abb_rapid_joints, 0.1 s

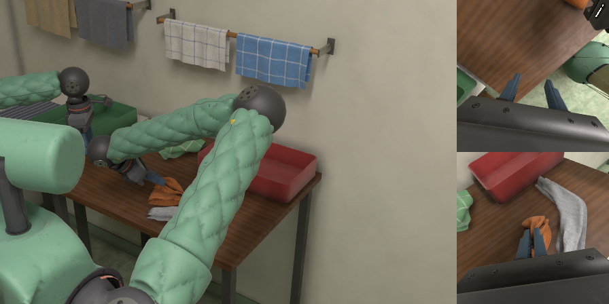R joints 116 -2 -110 110 -105 100 -41, 638 189 71, 65 -39 -65, -50 -86 1, 7. L joints 129 78 -114 125 105 -92 -9, 579 421 142, 5 -7 -100, -83 -56 0, 50. Torso joints 455. Camera -357 -710 903, 73 48 -48, 56 -83 2
T_ROB_R: MoveAbsJ [115.5,-2.4,-109.7,109.7,-104.9,100.0,-41.3], vmax, fine, tool0;
T_ROB_R: g_MoveTo 6.5;
T_ROB_L: MoveAbsJ [128.9,77.9,-114.0,125.2,104.7,-92.2,-9.3], vmax, fine, tool0;
T_ROB_L: g_MoveTo 49.6;
Set_torso [455.0];

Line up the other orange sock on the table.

T_ROB_R: MoveAbsJ [118.5,-7.1,-114.0,107.4,-100.7,100.5,-35.4], vmax, fine, tool0;
T_ROB_R: g_MoveTo 4.4;
T_ROB_L: MoveAbsJ [128.9,77.8,-114.0,125.2,104.7,-92.1,-9.2], vmax, fine, tool0;
